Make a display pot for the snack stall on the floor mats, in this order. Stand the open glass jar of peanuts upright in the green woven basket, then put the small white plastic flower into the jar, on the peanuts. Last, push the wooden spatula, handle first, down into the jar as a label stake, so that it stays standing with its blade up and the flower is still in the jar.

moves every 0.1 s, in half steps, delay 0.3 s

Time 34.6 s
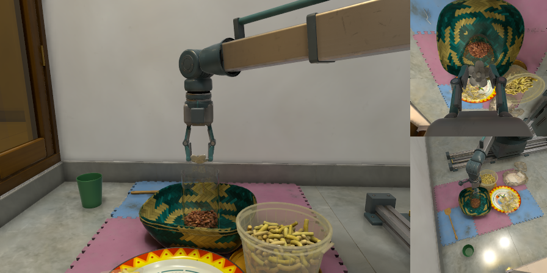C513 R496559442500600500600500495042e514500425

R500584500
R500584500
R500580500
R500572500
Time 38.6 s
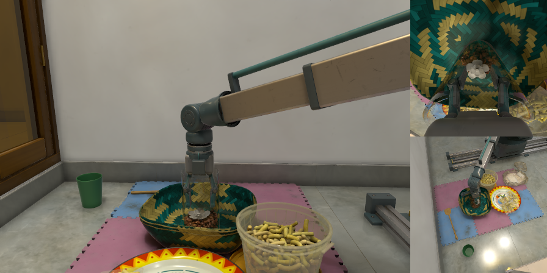C513 R496589442500600500600500495050e514525426

hold
hold
hold
hold
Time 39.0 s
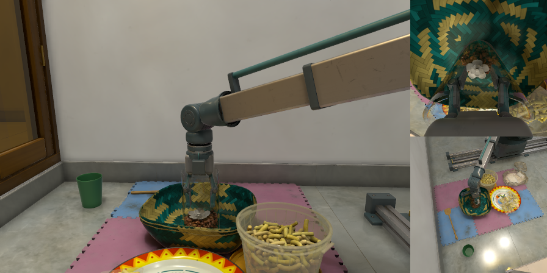C513 R496589442500600500600500495050e514525426

hold
hold
hold
hold
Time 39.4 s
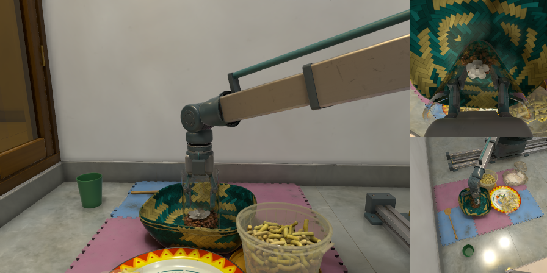C513 R496589442500600500600500495050e514525426

hold
hold
hold
hold
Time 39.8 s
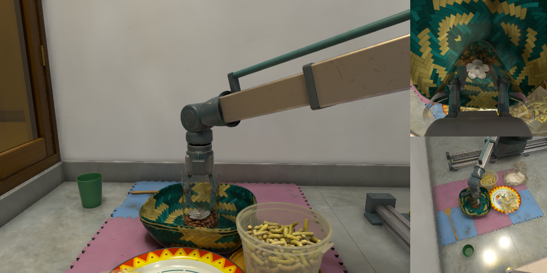C513 R496589442500600500600500495050e514525426

hold
hold
hold
hold
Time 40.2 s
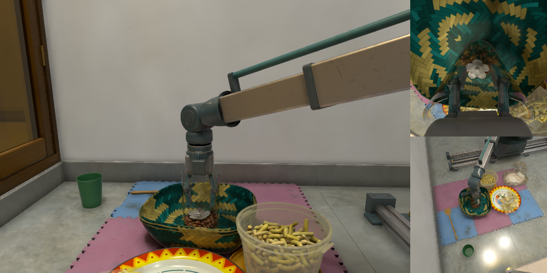C513 R496589442500600500600500495050e514525426

hold
hold
hold
hold
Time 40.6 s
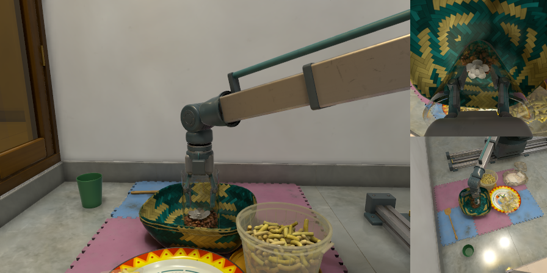C513 R496589442500600500600500495050e514525426

hold
hold
hold
hold
